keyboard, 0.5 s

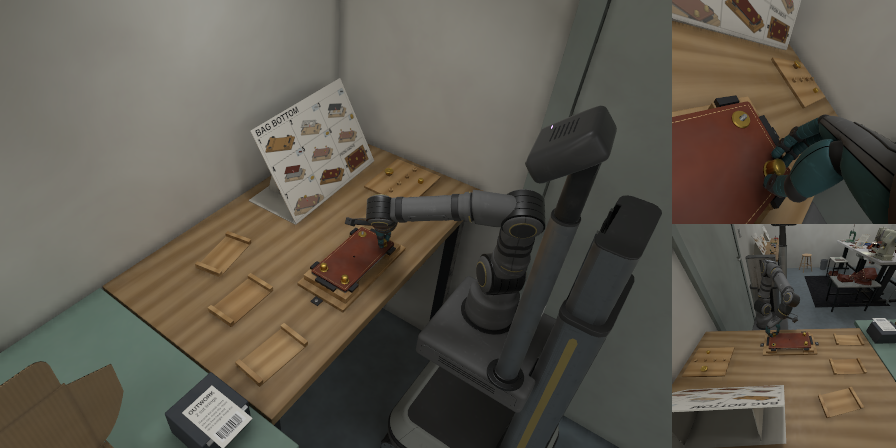R 137 952 1046, 1 100 -1, 35 0 94, 18, tips 12 24 104, 20 55 105, 5 54 105. Base. Camera 1006, 1 65 76, 100 -1 0

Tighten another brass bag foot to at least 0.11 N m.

> d1 s1 q57 z2
